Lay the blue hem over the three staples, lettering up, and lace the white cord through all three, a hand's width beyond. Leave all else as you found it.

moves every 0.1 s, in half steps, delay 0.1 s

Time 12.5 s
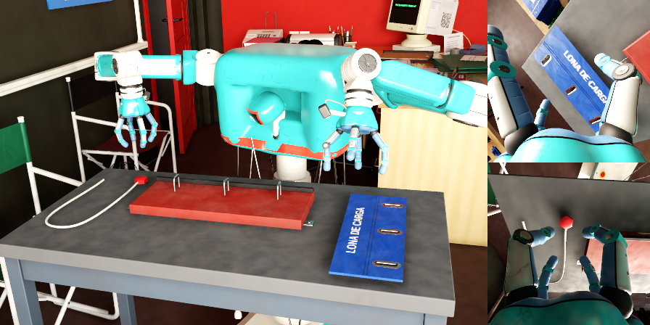C520 R420613609500600500549500413058t500464623i535500623m500535623r465500623e392571674 L555602513488590458404500528098t500556623i596500608m500444623r404500608e628580548

hold
hold
hold
hold
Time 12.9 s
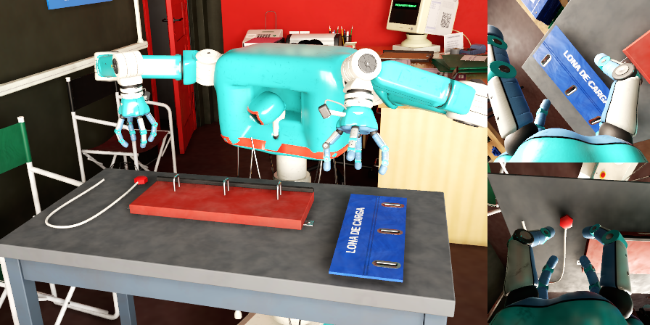C520 R420613609500600500549500413058t500464623i535500623m500535623r465500623e392571674 L554602513488590458404500528098t500556623i596500608m500444623r404500608e628580548

R502496503
R501494504
hold
hold
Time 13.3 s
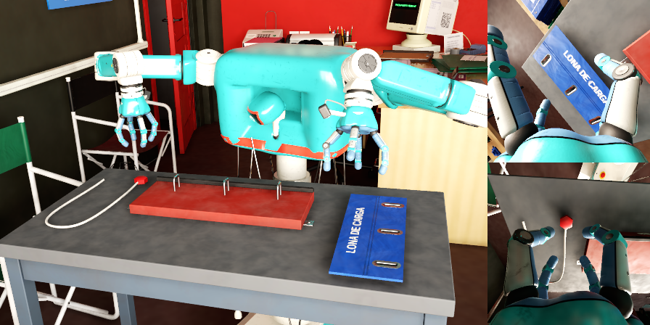C520 R420613609500600500549500413058t500464623i535500623m500535623r465500623e392571674 L554602513488590458404500528098t500556623i596500608m500444623r404500608e628580548

hold
R502514499498500501500 L506514508516500495500e499494498
R502534499 L511532514535500490500e493492495
R500556500 L515556519550500486500e485494491
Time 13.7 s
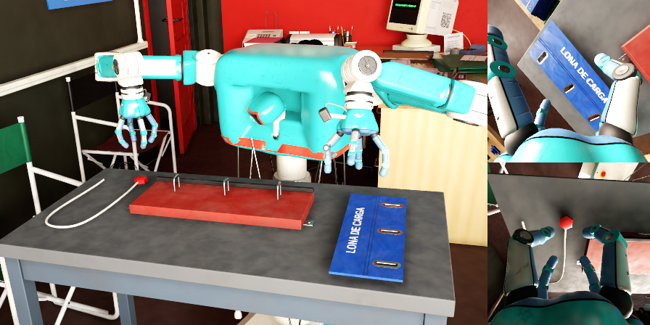C520 R420616609500600500549500413058t500464623i535500623m500535623r465500623e392573674 L556606514491595470404500528098t500556623i596500608m500444623r404500608e627579548

R501568502500502500500 L516578520556500483500e484502490
R501560502 L515592516541500488500e491512495
R501544502 L507592509521500494500e500526500
R501520502 L505574506509500498500
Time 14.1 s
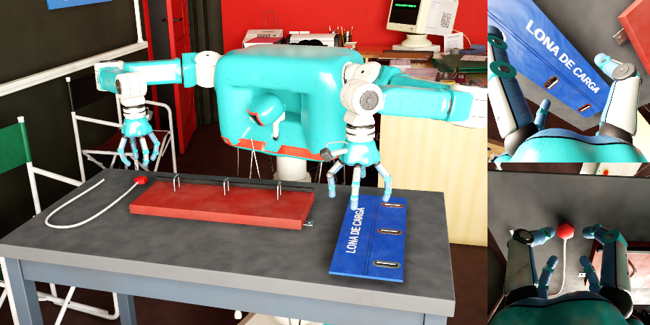C520 R420628608500600500549500413058t500464623i535500623m500535623r465500623e391578674 L558622518499600498404500528098t500556623i596500608m500444623r404500608e625580546

L502552503
R500498500 L500524500
L501508502
hold
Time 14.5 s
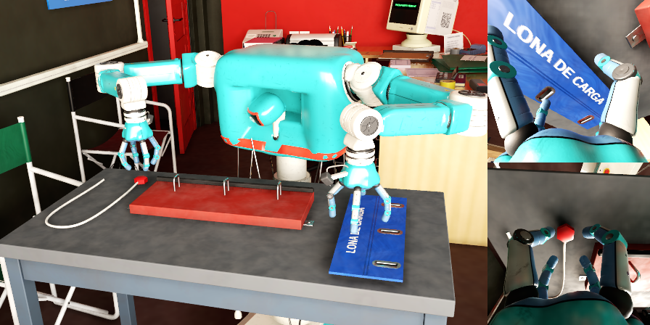C520 R420630609500600500549500413058t500464623i535500623m500535623r465500623e391579675 L559632518500600501404500528098t500556623i596500608m500444623r404500608e625585547

hold
hold
hold
hold
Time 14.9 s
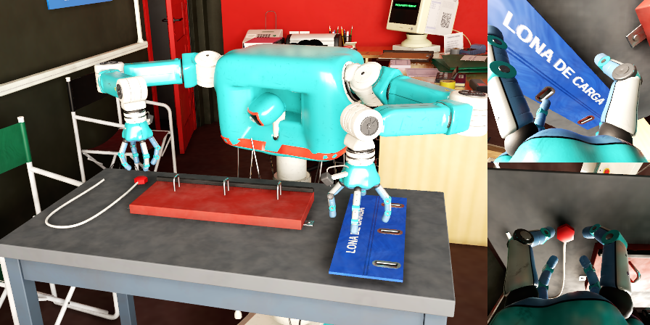C520 R420630609500600500549500413058t500464623i535500623m500535623r465500623e391579675 L559632518500600500404500528098t500556623i596500608m500444623r404500608e625585547

L500496500
hold
hold
L501496502
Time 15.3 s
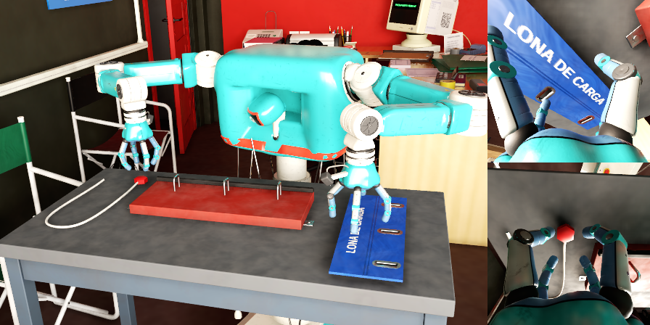C520 R420630609500600500549500413058t500464623i535500623m500535623r465500623e391579675 L558632518500600500404500528098t500556623i596500608m500444623r404500608e625585547

hold
L501498502
R497508505 L502506499
R493520511 L502514496
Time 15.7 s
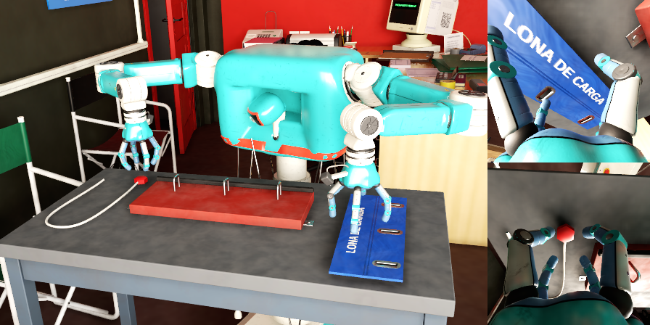C520 R420631609500600500549500413058t500464623i535500623m500535623r465500623e391580675 L559632518500600500404500528098t500556623i596500608m500444623r404500608e625585547

R493528511 L500516497
R495528507 L500514500
R498528504 L503512500
R500524503t500504500i496500500m500496500r504500500 L503512500
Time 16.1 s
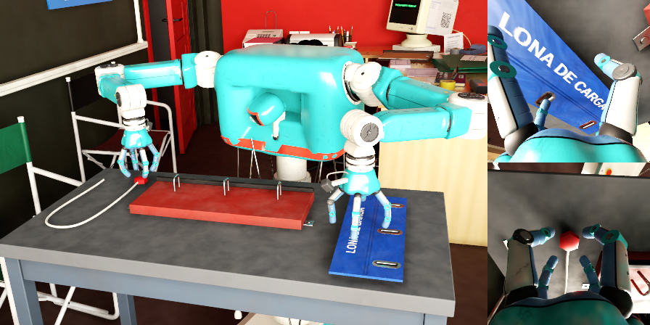C520 R419638610500600500549500413058t500464623i535500623m500535623r465500623e391583677 L559636517500600500404500528098t500556623i596500608m500444623r404500608e625587547

R501512502t500512500i488500500m500488500r512500500 L501510502
R501502502t500512500i488500500m500488500r512500500 L500510503
Rt500512500i488500500m500488500r512500500 L501508502
Rt500505499i493500498m500493498r507500498 L501508502
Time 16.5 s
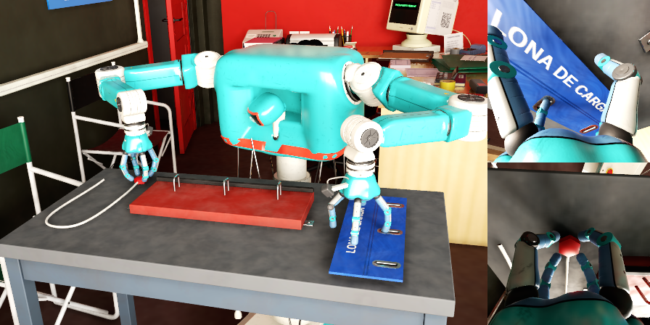C520 R419640611499600500549500413035t500476623i524500623m500525624r475500624e391584677 L559638517500600500404500528098t500556623i596500608m500444623r404500608e625588547

Rt500505497i491500496m500491496r509500496 L501508502
Rt500505498i492500497m500492497r508500497 L501510502
Rt500505499i493500498m500492498r508500498 Lm500501500
Rt500504499i493500498r507500498
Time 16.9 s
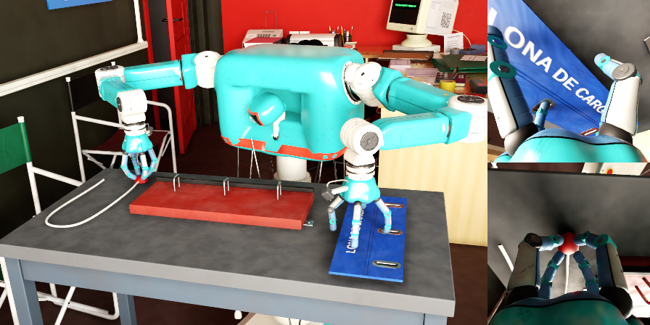C520 R419640611499600500549500413025t500481621i519500622m500520622r481500622e391584677 L559640517500600500404500528098t500555623i596500608m500444623r404500608e625588547

Rt500504499i491500497m500491497r508500497
Rt500505498i490500496m500490496r510500496
Rt500506498i489500495m500489495r511500495
Rt500507497i487500494m500487494r512500494 Lm500501501
